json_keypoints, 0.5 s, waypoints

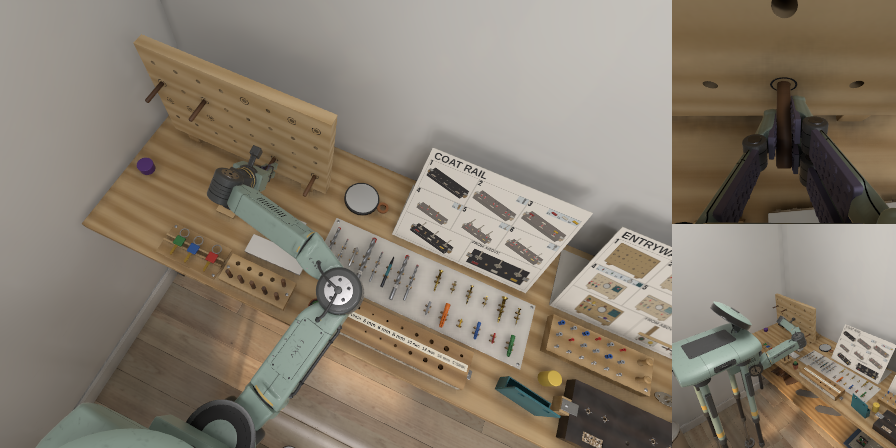R 845 264 104, 70 0 -71, 1 -100 0, 10. Base. Camera 358 -109 1100, 39 12 -92, 43 -90 7
{"arm": {"points": [760.2, 264.1, 189.1, 844.5, 279.2, 103.7, 844.6, 249.5, 103.8]}, "base": [0.0, 0.0, 0.000]}

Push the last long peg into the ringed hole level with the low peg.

{"arm": {"points": [760.8, 263.9, 189.4, 845.2, 287.1, 104.2, 845.5, 241.2, 104.4]}}
